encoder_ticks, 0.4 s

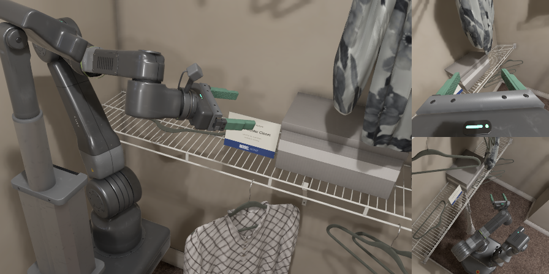R joints 110 -21 96 70 68 122, 127 -318 1400, 67 -71 -22, -74 -64 -18, 97. Torso joints 504. Camera -620 -529 1813, 79 30 -54, 39 -92 6
3295,1814,3145,2841,2820,3436,97,504

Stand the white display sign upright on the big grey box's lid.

3144,1846,3109,2711,2814,3392,90,504
